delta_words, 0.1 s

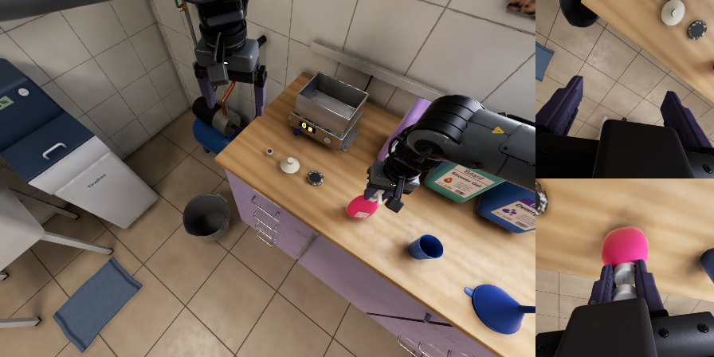R 286 549 246, 0 100 0, 98 0 -21, 25. L -66 332 356, 0 100 0, 98 0 -21, 94. Base. Camera 1571, 0 88 48, 100 0 0

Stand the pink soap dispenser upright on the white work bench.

R down 5 away 1 close 10 L right 0 B500500500
